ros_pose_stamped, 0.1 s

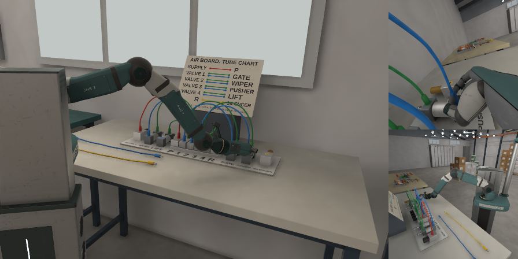R 165 -779 59, 63 -64 -45, -69 -72 5, 1, tips 19 35 105, 18 57 108, 7 45 62. Base. Camera -924 -278 502, 93 -22 -29, -22 -97 4
pose: {position: {x: 0.1651, y: -0.7788, z: 0.0593}, orientation: {x: 0.795, y: -0.305, z: 0.477, w: 0.218}}
gripper: {position: 0.0011}
thumb: {thumb_x: 0.0193, thumb_y: 0.0352, thumb_z: 0.1051}
index: {index_x: 0.0184, index_y: 0.0574, index_z: 0.1075}
middle: {middle_x: 0.0067, middle_y: 0.0453, middle_z: 0.0624}
base: {forward: 0.0000, left: 0.0000, turn_left: 0.000}

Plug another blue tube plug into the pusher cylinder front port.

pose: {position: {x: 0.1660, y: -0.7786, z: 0.0622}, orientation: {x: 0.795, y: -0.305, z: 0.477, w: 0.218}}
gripper: {position: 0.0000}
thumb: {thumb_x: 0.0203, thumb_y: 0.0512, thumb_z: 0.0961}
index: {index_x: 0.0225, index_y: 0.0412, index_z: 0.0972}
middle: {middle_x: 0.0067, middle_y: 0.0453, middle_z: 0.0623}
